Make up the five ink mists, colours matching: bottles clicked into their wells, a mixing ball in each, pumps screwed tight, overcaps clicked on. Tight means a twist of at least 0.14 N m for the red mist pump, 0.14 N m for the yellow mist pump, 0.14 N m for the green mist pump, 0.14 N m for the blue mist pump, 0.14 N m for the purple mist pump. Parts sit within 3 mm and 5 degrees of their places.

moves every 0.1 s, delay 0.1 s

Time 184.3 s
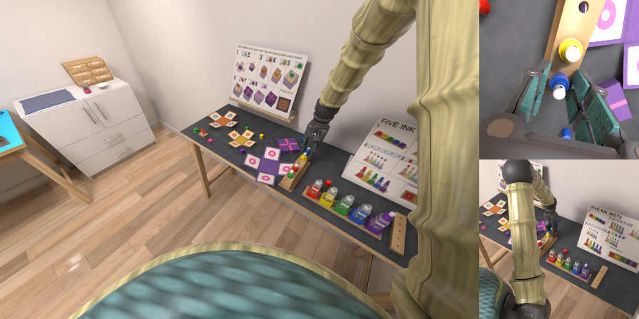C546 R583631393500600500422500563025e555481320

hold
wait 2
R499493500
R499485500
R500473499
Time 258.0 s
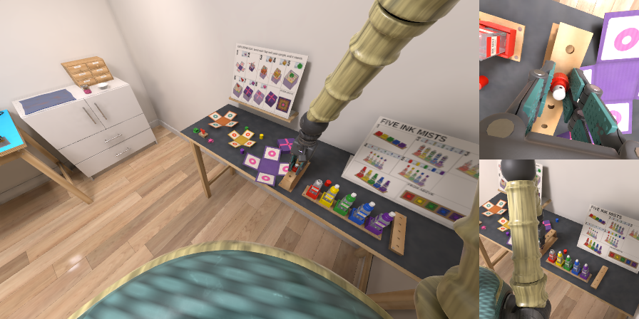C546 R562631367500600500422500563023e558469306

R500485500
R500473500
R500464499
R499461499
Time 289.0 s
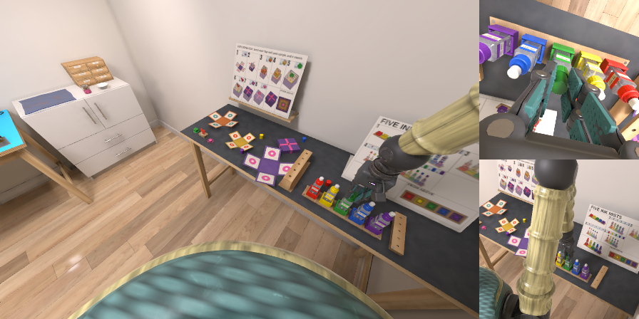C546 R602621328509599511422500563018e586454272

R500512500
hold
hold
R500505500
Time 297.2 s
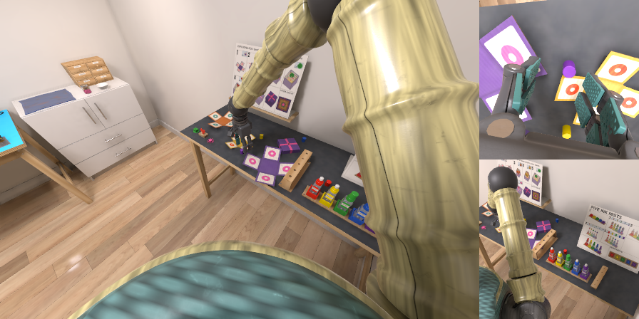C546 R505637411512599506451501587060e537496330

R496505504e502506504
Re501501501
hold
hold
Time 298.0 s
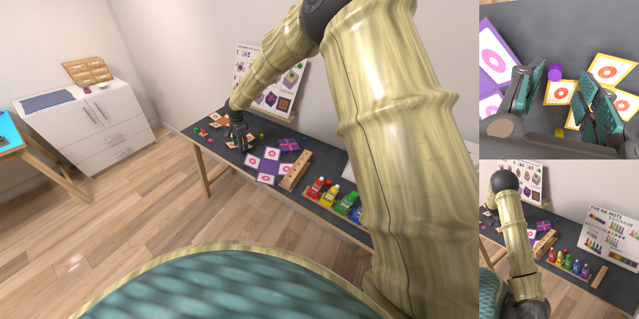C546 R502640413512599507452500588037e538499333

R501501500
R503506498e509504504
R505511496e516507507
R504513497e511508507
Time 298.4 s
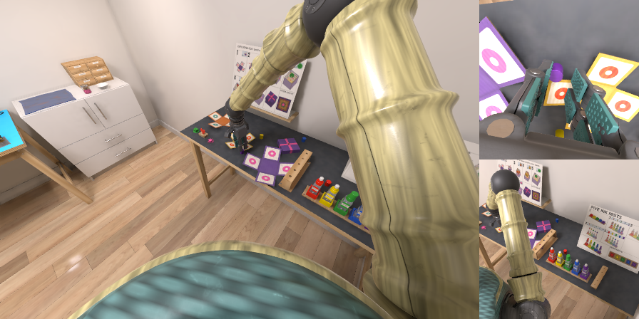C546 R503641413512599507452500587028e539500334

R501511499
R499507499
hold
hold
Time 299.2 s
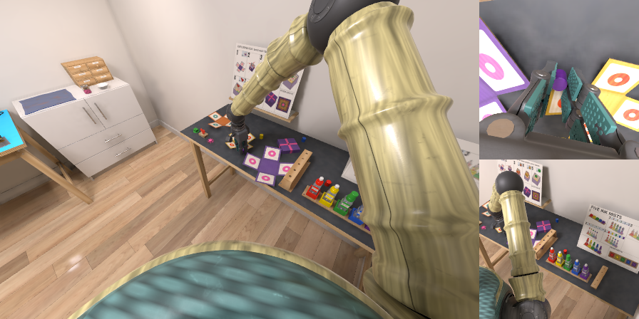C546 R503645412512599507452500588018e542503336

hold
hold
Re496499499
Re487497496
Re480496494
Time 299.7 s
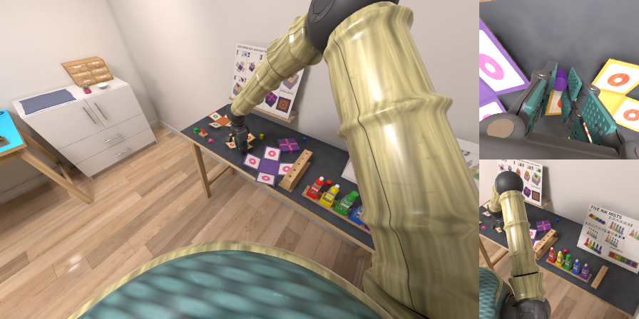C546 R503645412512599507452500587018e541503336

Re483497495
hold
hold
R501493500e508497500
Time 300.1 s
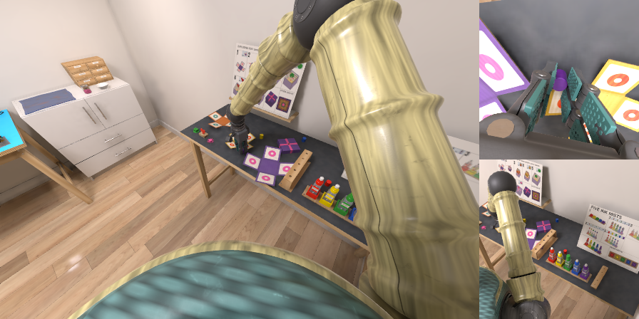C546 R503645412512599507452500588018e535501334

R500485500e516494499
R500475499e516488494
R502470498500501500500
R511469491500508500500
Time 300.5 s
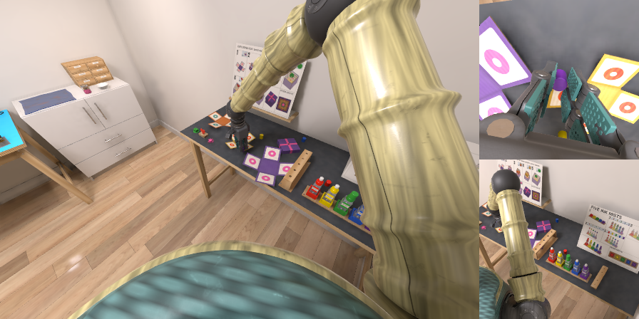C546 R503639412512599507452500587018e539498332

R520473482500516500500
R531477473499524500500
R539480468499530500500e509471475
R542483465499533500500e510472475
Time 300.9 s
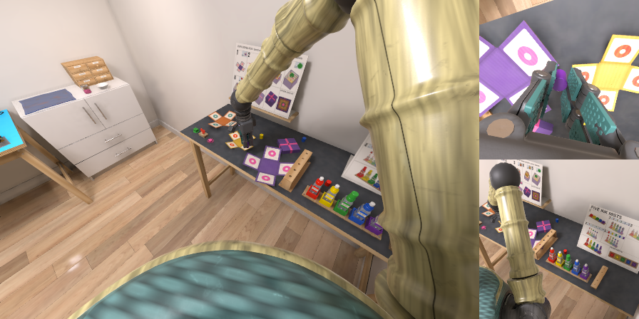C546 R512628405513599505471499596018e541487324

R543486464499532500500
R543487464499530500500
R543488464499528500500
R544489463499527500500e511479476
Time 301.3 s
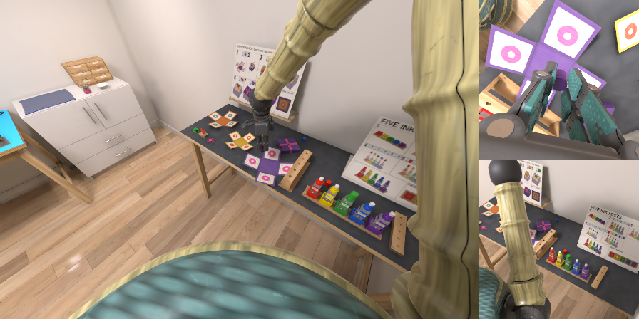C546 R530621390513599498517500598018e545475313

R544490463500526500500e513480476
R544491463500525500500e513482477
R544491463499524500500e512484477
R543491464499524500500e506485478
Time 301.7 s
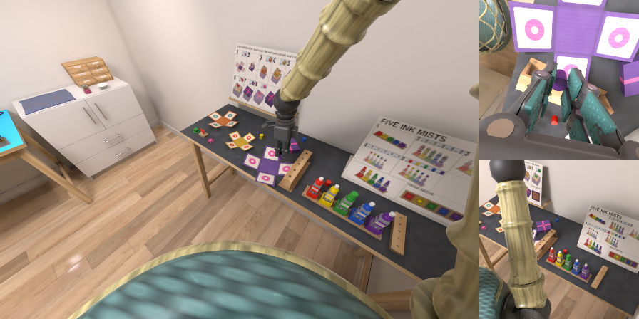C546 R548617374511599494553499585018e550466302

R544492464499524499500e503486479
R544493463499524499500e507487480
R544493463499524500500e511489480
R544493463499524500500e512490480
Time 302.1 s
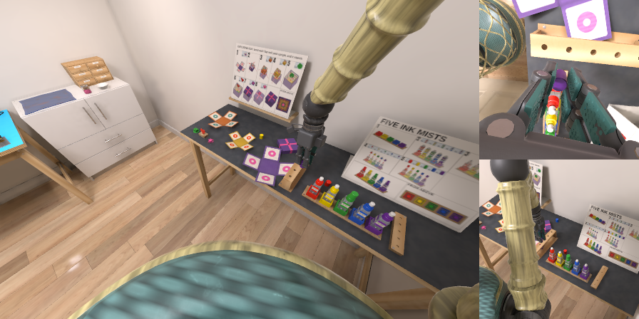C546 R567613359508599490579500561018e555460292

R544494464499524499500e512491482
R544495464500525499500e509492484
R544496463499525499500e502494488
R544496463499526499500e492496493
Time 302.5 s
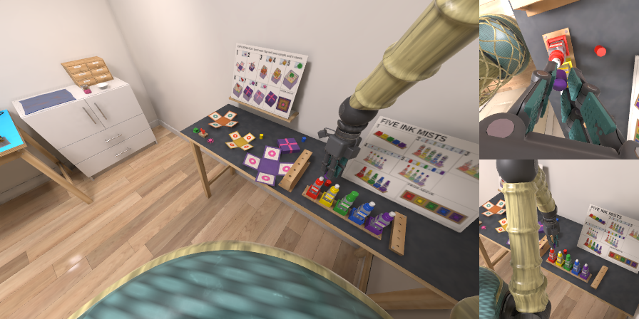C546 R585611343503599487596500529018e560456284

R544496463499527499500e486499500
R544497463499529499500e487502505
R544499464499531500500e488505511
R543501465499532500500e490509518
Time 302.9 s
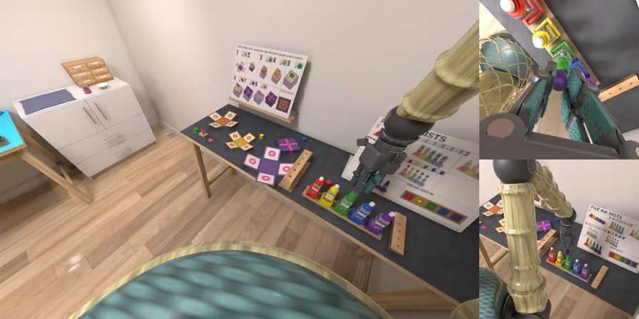C546 R604609327498599487599501488018e558454282

R540502468499531499500e495510520
R533504473499526498500e501510520
R525507478499520499500e500512523
R516508486500512499500e501511519
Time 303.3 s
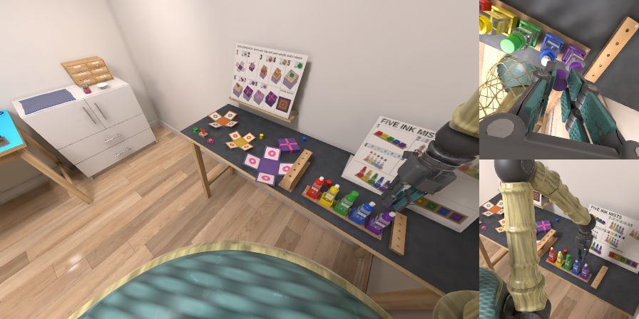C546 R621610314492599489585501447018e558458288

R508507493500506499500e503507511
R503504497e502503505
R501501499e501502502
Re500501501
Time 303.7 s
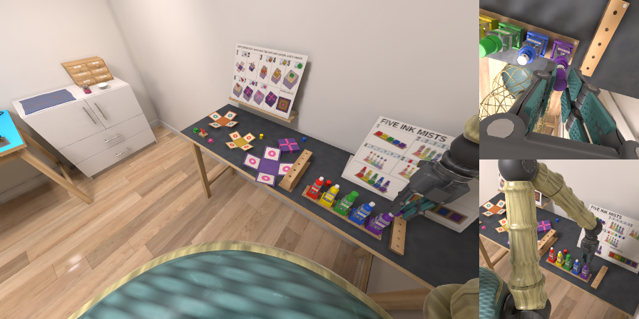C546 R625613310491599489578500437018e559461293

hold
hold
hold
R501507502
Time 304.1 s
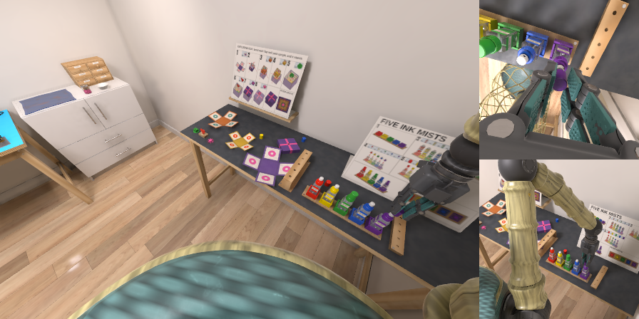C546 R625613310491599489578500437018e559461294

R501513503
R501516503
R500514501
R499511499
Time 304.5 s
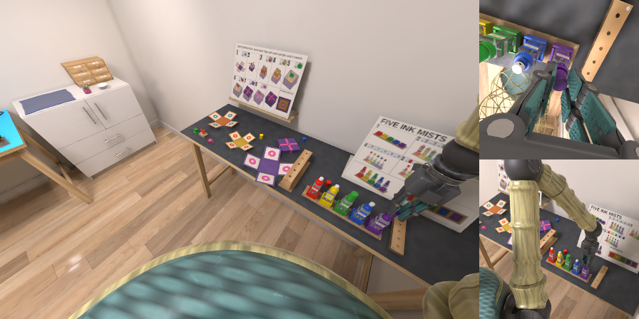C546 R626618311491599489578500437018e562463296

R499509500
R499510500
R500511500
hold
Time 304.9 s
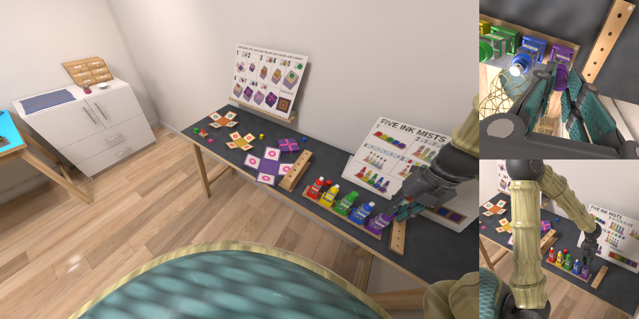C546 R626620311492599490578500437018e565464298

hold
R500510500
hold
R500509500
R500504500
R500498500
R499497500e499498497
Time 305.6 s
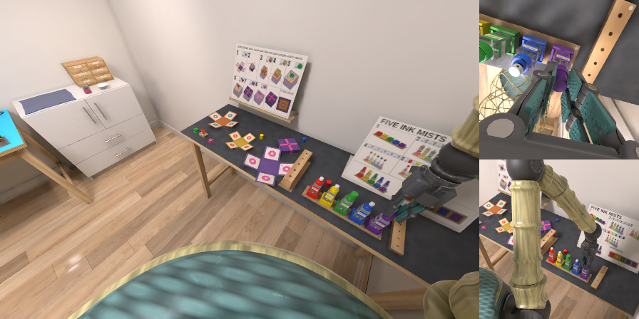C546 R626620311492599490578500437018e565464298

Re501498497
R499499499
hold
R500500500499500501521
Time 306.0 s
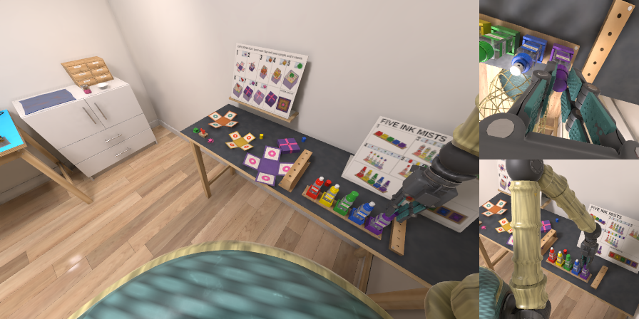C546 R626619310492599490578500437018e564463296

hold
hold
hold
hold
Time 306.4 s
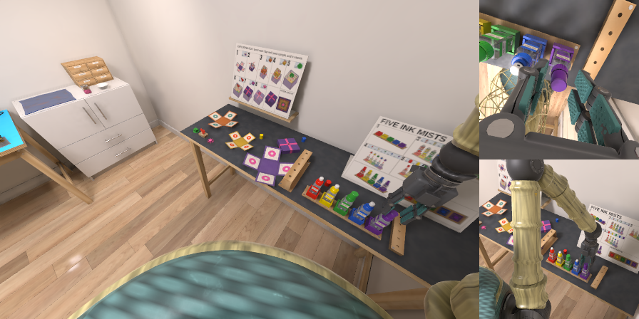C546 R626619310491599489578500437039e564463297

hold
R499504500502500499500
R499509499504500497500
R499516499507500494500
R499522499509500493500
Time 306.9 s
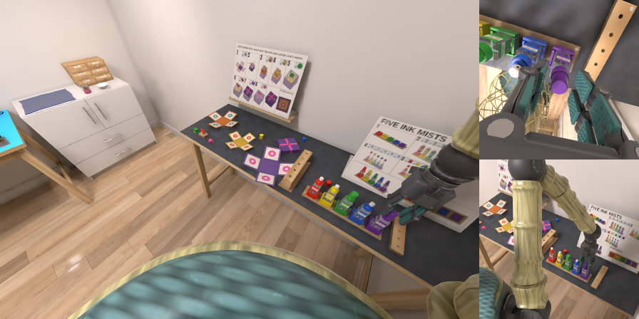C546 R626621310493599492578500437039e566463296

R499526499506500495500
R500527499
R500521500
R499513500
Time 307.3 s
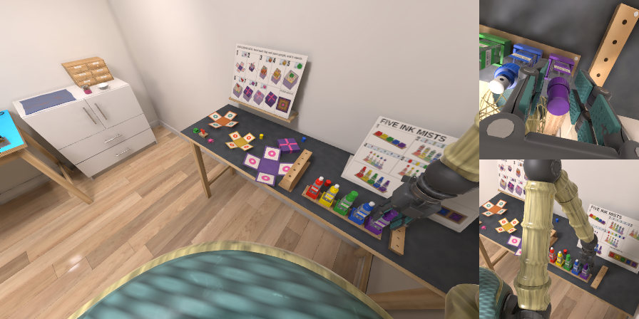C546 R625631310500600500578500437039e579464295

hold
R499501499
hold
R500500501500500500461
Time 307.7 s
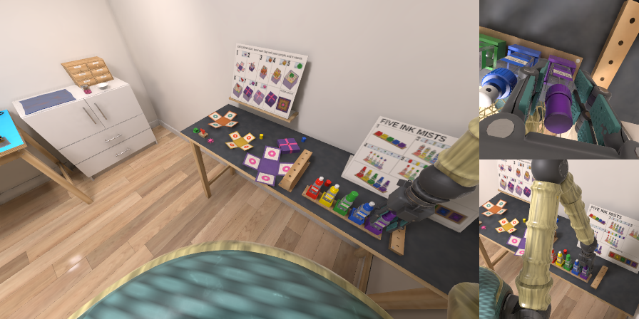C546 R625635310500600500578500437039e583465295

R500500500
hold
hold
hold
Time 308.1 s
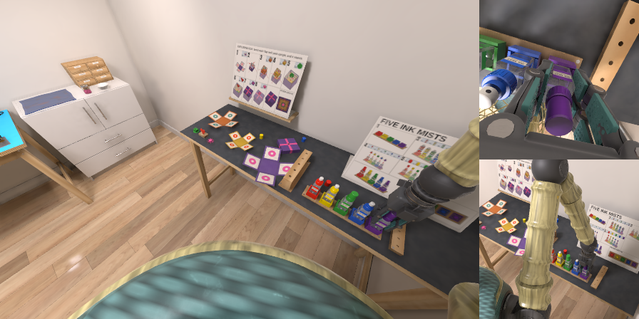C546 R625635310500600500578500437029e583465295

hold
R499504500
R499508500500500500500
R499510500
R499512499
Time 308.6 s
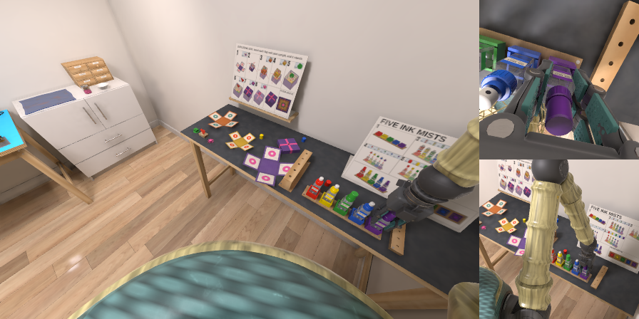C546 R626635310501600500578499437029e584466296

R499512499
hold
hold
R499505499
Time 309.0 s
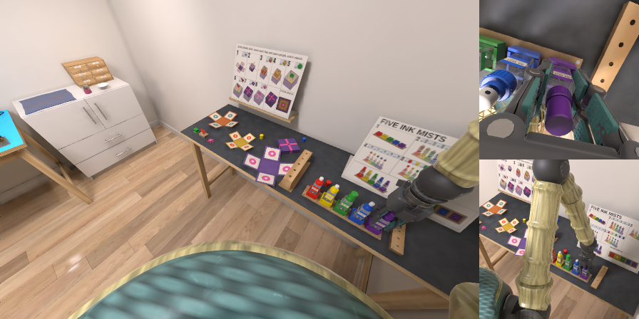C546 R626636310501600500578500438029e585466296

R499499499
R499498499
hold
hold
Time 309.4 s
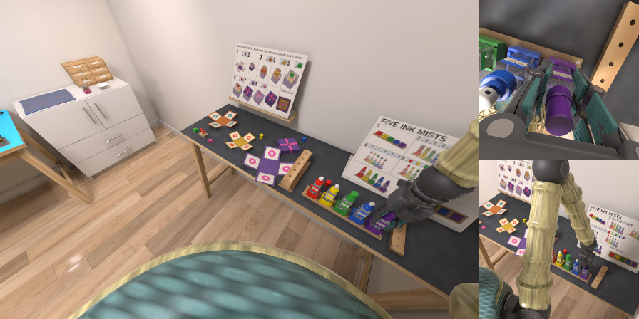C546 R625635310501600500578500438029e583465295

R499498499500501501510
hold
hold
hold
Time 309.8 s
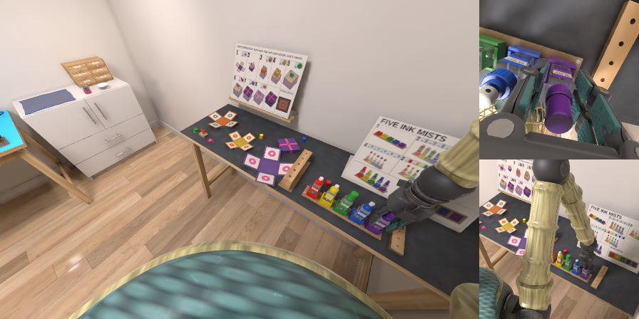C546 R625635310500600500578500437039e584465295

hold
hold
hold
R500493500
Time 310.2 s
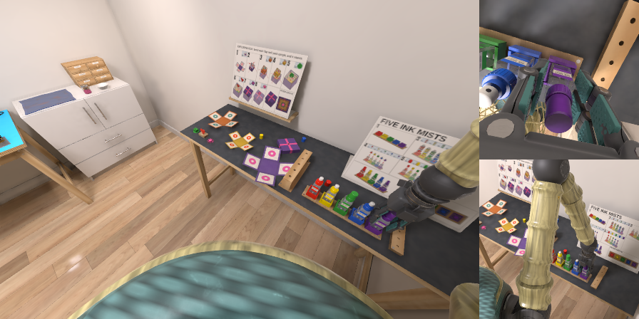C546 R625635310500600500578500437039e584465295

R500484500
R499470500e467487489
R499459500e456483484
R499458500e456485484
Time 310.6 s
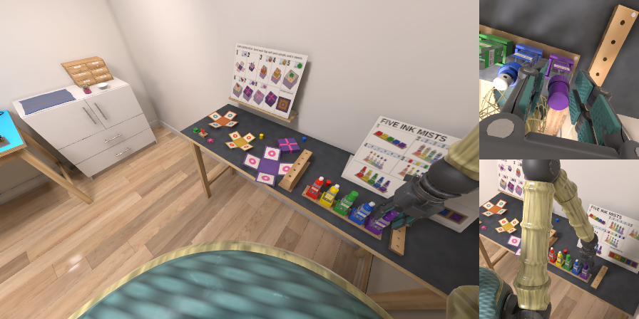C546 R625626310500600501578500437039e576462292

R497465503499498500500e463489487
R491477515499490500500e472494492
R482487528500481500500
R474494539500472500500
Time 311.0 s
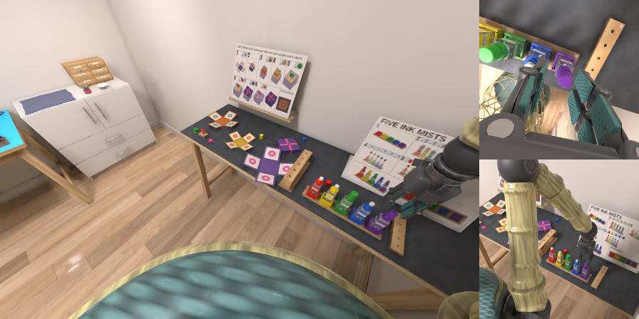C546 R622613314500600500584500445039e560457286

R469499544500467500500
R468502547500466500500
R467504548500468500500
R467504548500470500500e501505510
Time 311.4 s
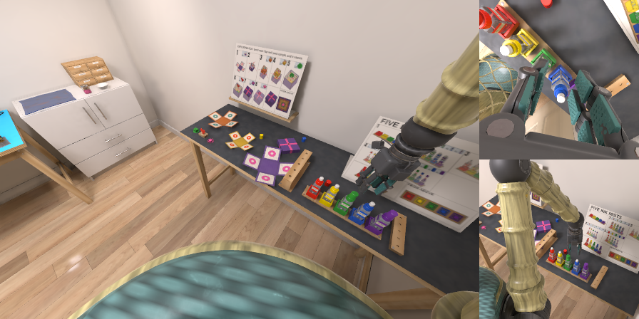C546 R610613333501600500599499489039e555457287

R467505548501471501503e504506511
R468506548501473501500e503508514
R468507548501474501509
R467507548501475501500
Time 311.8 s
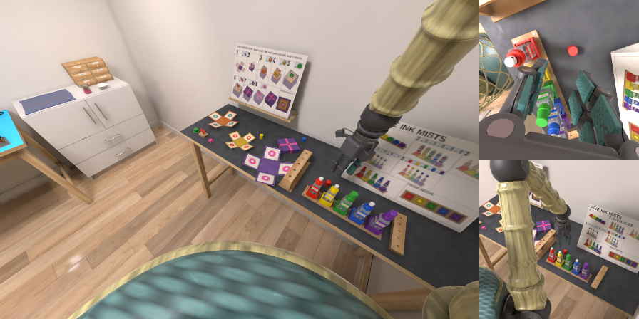C546 R596615353501600499595500530046e553461293

R467508547501475501506
R468508547501476500500
R468508548501476500505
R467509548501476500500
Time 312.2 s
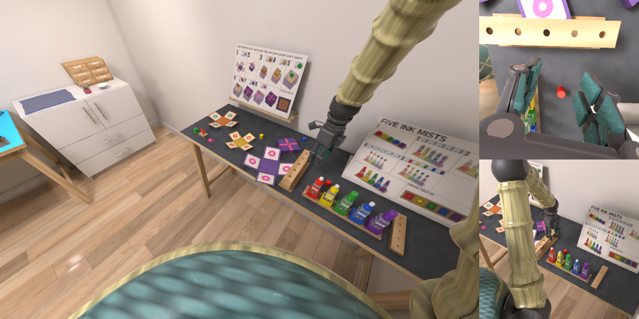C546 R582618373501600500578500562057e551466302

R468509547501476501500e504518523
R469510546500476501500e505520524
R469510547500476500500e504522525
R468511547501476500500e502524526
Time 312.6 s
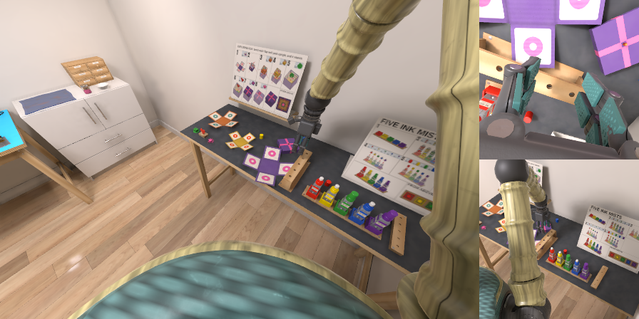C546 R569622393500600499551501586060e551475312

R467511547501475501503
R468511547501474501500
R469511547501474500500
R469512546501472500500
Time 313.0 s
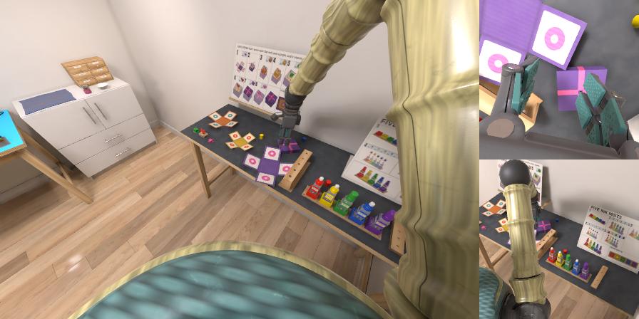C546 R555627414500600499516501599063e551486324

R469513546501470500500
R469515546501468500500
R470516545501467500500
R473516540501470501500
